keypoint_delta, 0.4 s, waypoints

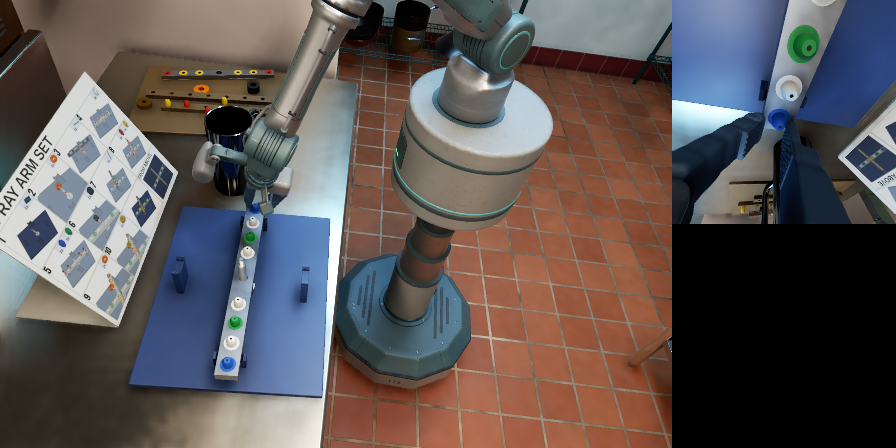R -105 812 739, -20 93 31, -98 -21 2, 25. Base. Camera 1777, 7 76 64, 100 -10 0

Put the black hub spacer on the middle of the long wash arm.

R498368529500504491500507481 B500500500
